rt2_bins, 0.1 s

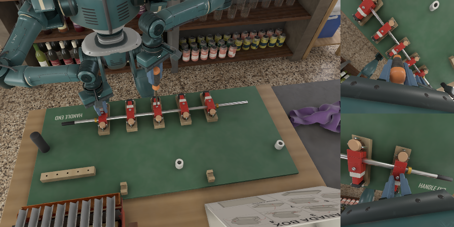R 404 -107 891, 0 0 -100, 31 -95 0, 16. L 438 110 1043, 0 0 -100, 51 -86 0, 29. Base. Camera 1068 -27 1655, -59 18 -79, 29 96 0

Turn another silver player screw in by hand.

0 128 128 128 128 128 174 218 127 128 125 128 128 173 255 128 128 128
